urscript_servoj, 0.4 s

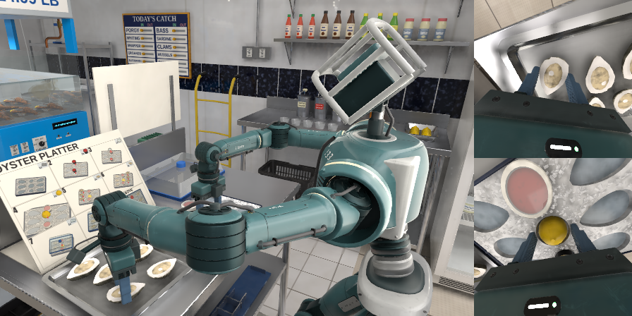R joints 89 0 -90 71 -90 90 -98, 472 71 38, -1 0 -100, -18 -98 0, 67. L joints 113 67 -124 87 -80 79 -104, 468 444 31, -1 0 -100, 86 -51 0, 52. Torso joints 358. Base. Camera -37 861 576, 43 -83 -34, -88 -47 2
servoj([1.5570, -0.0052, -1.5771, 1.2395, -1.5695, 1.5627, -1.7141]) # right
rq_move(100) # right
servoj([1.9734, 1.1646, -2.1618, 1.5101, -1.3955, 1.3705, -1.8212]) # left
rq_move(134) # left
set_torso([0.358])
set_base([0.000, 0.000, 0.0000])

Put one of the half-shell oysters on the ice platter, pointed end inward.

servoj([1.6309, 0.0425, -1.5254, 1.2924, -1.5136, 1.6357, -1.7143]) # right
servoj([2.0519, 1.1653, -2.1167, 1.5122, -1.3785, 1.4893, -1.7619]) # left
rq_move(147) # left
set_base([0.000, 0.000, 0.0001])
